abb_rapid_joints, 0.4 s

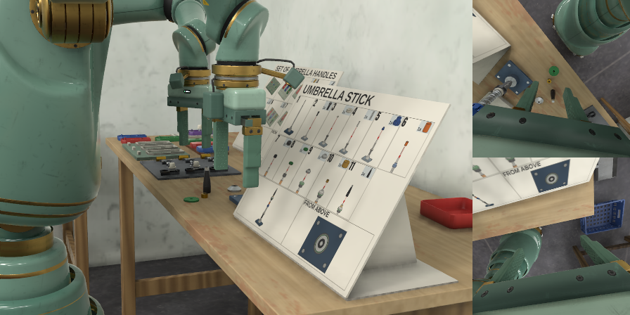R joints 13 130 -32 140 113 -49 46, 291 -407 161, 0 0 -100, 0 -100 0, 110. L joints 110 13 -108 119 -115 85 -65, 361 11 131, 1 -1 -100, -57 82 -1, 49. Torso joints 253. Base. Camera -26 -1220 353, 36 91 -19, 93 -36 1
T_ROB_R: MoveAbsJ [12.8,130.3,-32.4,140.3,112.7,-48.7,46.0], vmax, fine, tool0;
T_ROB_R: g_MoveTo 110.0;
T_ROB_L: MoveAbsJ [110.4,13.0,-108.1,118.8,-115.0,84.6,-64.9], vmax, fine, tool0;
T_ROB_L: g_MoveTo 49.4;
Set_torso [252.6];
Set_base [0.0,0.0,0.0];

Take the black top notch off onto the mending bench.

T_ROB_R: MoveAbsJ [12.6,130.2,-32.3,140.2,112.5,-48.7,46.1], vmax, fine, tool0;
T_ROB_L: MoveAbsJ [119.1,13.1,-99.7,113.0,-104.1,93.3,-75.9], vmax, fine, tool0;
